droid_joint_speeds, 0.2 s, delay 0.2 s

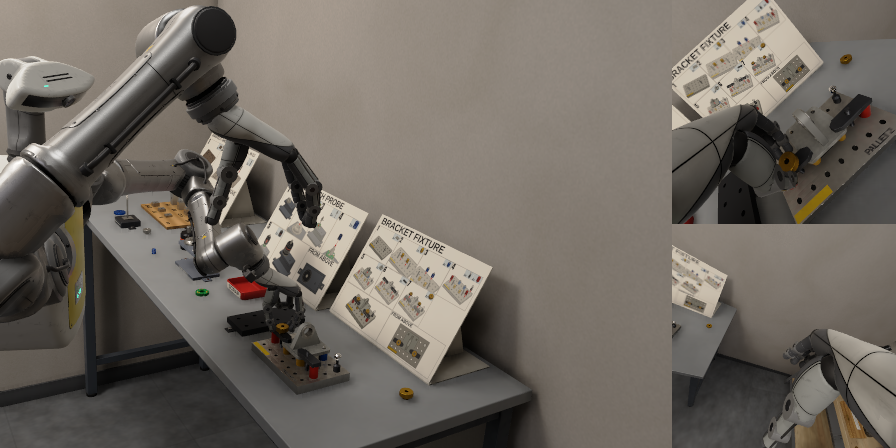R joints 15 109 33 103 -72 96 -153, 399 -396 541, 0 0 -100, 100 0 0, 104, tips 9 -10 133, 25 112 135, 7 113 135, -11 113 131. L joints 61 65 -88 134 26 -79 105, 549 206 77, 0 0 -100, -99 -15 0, 25, tips 15 -29 135, 26 -71 135, 7 -70 136, -11 -44 71. Torso joints 769. Base. Camera 275 -1263 815, 24 92 -31, 97 -23 7

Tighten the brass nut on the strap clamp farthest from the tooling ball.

[0.00, 0.01, 0.00, -0.02, 0.01, 0.00, -0.01, 0.00, 0.000, 0.000, 0.000, 0.000, 0.000, 0.000, 0.000, 0.000, 0.000, 0.000, 0.000, 0.000, 0.14, 0.46, -0.23, -0.18, 0.10, 1.75, -1.61, 0.93, 0.009, -0.065, -0.020, -0.004, 0.027, -0.011, 0.000, 0.029, -0.010, 0.000, 0.000, -0.015, -0.005, 0.000, 0.000, 0.00]
